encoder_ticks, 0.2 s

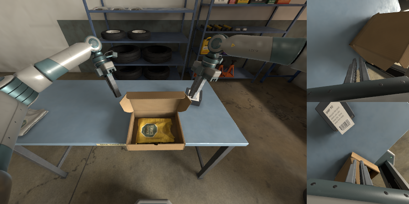R joints 109 42 -106 93 -63 81 -69, 618 -212 197, -12 23 -97, -90 -44 0, 12. L joints 86 37 -73 79 114 -103 9, 621 196 196, -33 -35 -88, -53 -70 48, 9. Torso joints 649. Base. Head 0 42. Camera 140 0 581, 74 0 -67, 0 -100 0
3284,2524,842,3103,1336,2965,1264,12,3029,2472,1214,2943,3341,872,2155,9,649,0,0,2048,2049,2526

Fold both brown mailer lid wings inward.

3300,2519,823,3126,1340,2984,1346,9,3039,2476,1197,2976,3340,857,2079,10,650,0,0,2048,2049,2526
